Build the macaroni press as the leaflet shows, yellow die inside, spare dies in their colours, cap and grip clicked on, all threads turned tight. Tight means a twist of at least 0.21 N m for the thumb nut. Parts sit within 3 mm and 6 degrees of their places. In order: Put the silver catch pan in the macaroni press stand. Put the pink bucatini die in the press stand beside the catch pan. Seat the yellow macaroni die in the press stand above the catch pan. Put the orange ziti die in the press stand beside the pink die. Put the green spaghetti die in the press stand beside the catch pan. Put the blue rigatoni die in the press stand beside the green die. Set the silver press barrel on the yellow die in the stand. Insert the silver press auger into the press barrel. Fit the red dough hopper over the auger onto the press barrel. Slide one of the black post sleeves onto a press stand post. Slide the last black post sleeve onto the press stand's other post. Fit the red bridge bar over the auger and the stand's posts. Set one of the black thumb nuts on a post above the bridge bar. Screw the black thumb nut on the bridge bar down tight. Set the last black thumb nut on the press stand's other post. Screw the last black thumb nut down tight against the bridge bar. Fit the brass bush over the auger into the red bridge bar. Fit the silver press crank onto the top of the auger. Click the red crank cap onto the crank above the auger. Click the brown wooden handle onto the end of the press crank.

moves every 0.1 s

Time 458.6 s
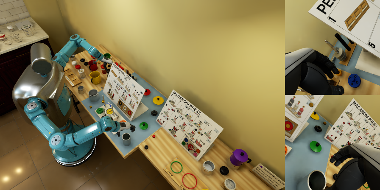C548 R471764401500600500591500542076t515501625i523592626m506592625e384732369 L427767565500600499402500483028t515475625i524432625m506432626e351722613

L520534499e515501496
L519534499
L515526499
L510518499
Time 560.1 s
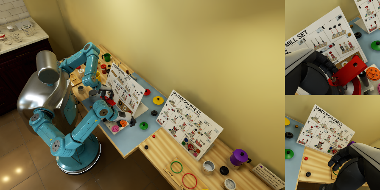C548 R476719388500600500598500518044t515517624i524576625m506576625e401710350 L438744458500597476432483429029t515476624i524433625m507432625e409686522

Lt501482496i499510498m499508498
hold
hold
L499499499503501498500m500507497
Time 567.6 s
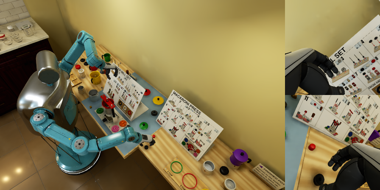C548 R506785391500600500598500518044t515517624i524576625m506576625e413738365 L445723498500600499426499433033t515477624i524429625m507429625e395676546

L510496554e485511540
L509498554e484513538
L510498554e484515536
L510500554e484516533
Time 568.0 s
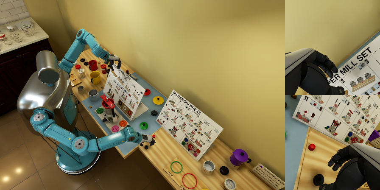C548 R506785391500600500598500517044t515517624i524576625m506576625e413738365 L450722521500600499426500433033t515477624i524429625m507429625e389682562

L510501554501500500500
L509503554
L510505554
L510507554
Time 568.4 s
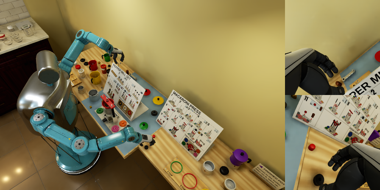C548 R506785391500600500598500517044t515517624i524576625m506576625e413738365 L454724543500600499426500433033t515477624i524429625m507429625e383690574

L510509553501501500500
L509513552
L509518551
L509523548
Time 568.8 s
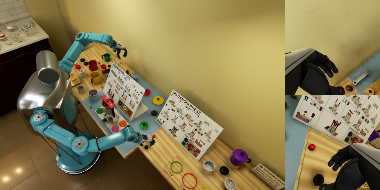C548 R506785391500600500598500517044t515517624i524576625m506576625e413738365 L458730565500600500425500434033t515477624i524429625m507429625e377699583

L508529544
L506534535e489518511
L504536525e492514508
L503532514
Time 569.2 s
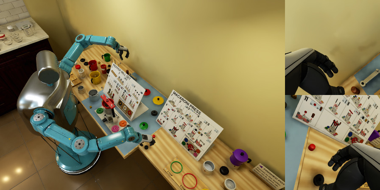C548 R506785391500600500598500517044t515517624i524576625m506576625e413738365 L460744579500600500425500434033t515477624i524429625m507429625e374707587

L501525506
L500514501
hold
hold
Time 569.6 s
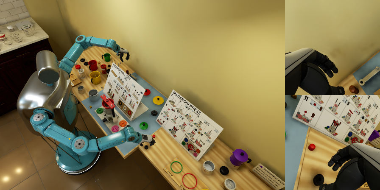C548 R506785391500600500598500517044t515517624i524576625m506576625e413738365 L460749579500600500425500434033t515477624i524429625m507429625e373710588

hold
R501506501
R501512501
R500519501
R500521500499500499500t500504500i500498500m500497500
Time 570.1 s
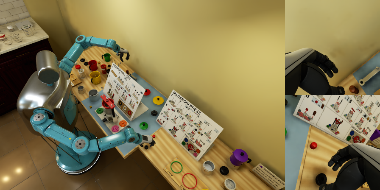C548 R506789391500600500598500517044t515517624i524576625m506576625e413740366 L460749579500600500425500434033t515477624i524429625m507429625e373710588

R500520500t500506500i500496500m500495500
R500515500t500506500i500496500m500495500
R500509500t500505500i500496500m500495500
Rt500504500i500496500m500495500
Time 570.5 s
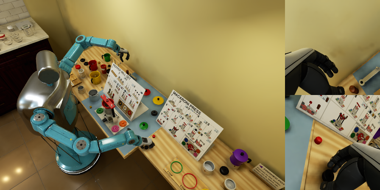C548 R506796391501600499598500518033t515523624i524572625m506571625e413743367 L460749579500600500425500434033t515477624i524429625m507429625e373710588

Rt500504500i500496500m500495500
Rt500504500i500496500m500495500
Rt500504500i500496500m500495500
Rt500504500i500496500m500495500
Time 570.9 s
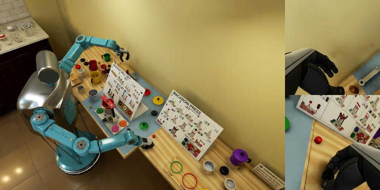C548 R506796391501600499598500517024t516527625i524567625m506565625e413743367 L460749579500600500425500434033t515477624i524429625m507429625e373710588

Rt499500500i500496500m500501500
Ri500496500m500501499
Rt500502499i500501500m500498499
Rt501507499i499500500m500496499
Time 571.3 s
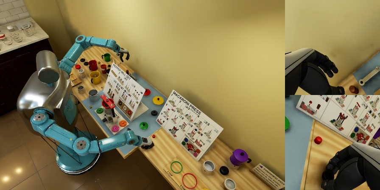C548 R506796391501600499598500517023t515527625i524564625m506565625e413743367 L460749579500600500425500434033t515477624i524429625m507429625e373710588

Rt501510498i499498499m500495499
R500497500
R499492501i500496499m500495499
R495485505500497500500
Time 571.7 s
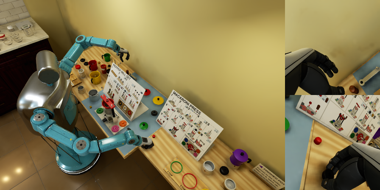C548 R506794391501600499598500517021t516529625i524565625m507564626e413742366 L460749579500600500425500434033t515477624i524429625m507429625e373710588

R489478510500493500500
R482472516500488500500e494487484
R475467521500485501500
R471464525500482501500t500509498m499495498
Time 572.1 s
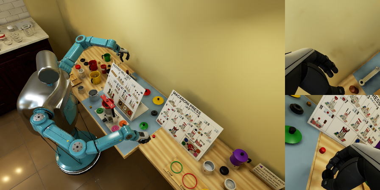C548 R499783397501600499595500532021t516529625i524565625m507564626e410738360 L460749579500600500425500434033t515477624i524429625m507429625e373710588

R470463527501481501500t500510497i499496499m499494497
R470463527501481500500t501511497
R469465527500481501500i499495499
R469465527500480501500
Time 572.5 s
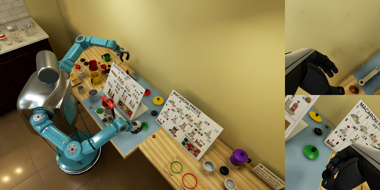C548 R487768409501600499583500556020t516529624i524565625m506563625e408733356 L460749579500600500425500434033t515477624i524429625m507429625e373710588

R469466527500480501500t500510497
R469466527500481500500
R469468528500481501500e503484503
R470468528500481501500e504485506
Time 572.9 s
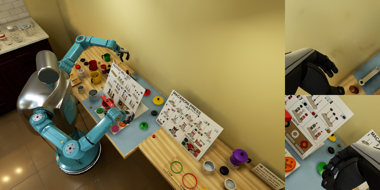C548 R474754420501600499564500577020t516529624i524565625m506563625e408728356 L460749579500600500425500434033t515477624i524429625m507429625e373710588

R470469527500481501500e505487508
R470469527501481500500
R469472527500481501500
R470473527500481501500
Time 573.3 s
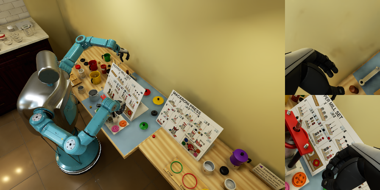C548 R461741431501600499540500591020t516529624i524565625m506563625e411723360 L460749579500600500425500434033t515477624i524429625m507429625e373710588

R470474527500481500500
R471479525500482500500
R475485522500484501500
R482493516500488501500
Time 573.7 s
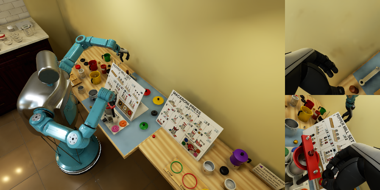C548 R449733442501600499516501599020t516529624i524565625m506563625e414719366 L460749579500600500425500434033t515477624i524429625m507429625e373710588

R489501510500493500500
R494504505500497500500
R498503502
hold
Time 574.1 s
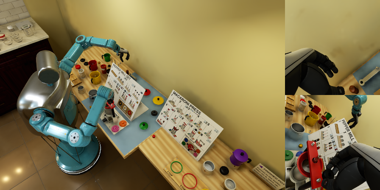C548 R446733445501600499509501600020t516529624i524565625m506563625e415719368 L460749579500600500425500434033t515477624i524429625m507429625e373710588

hold
hold
R501508499501500500500
R501515499
R501515499501499501500t499510497
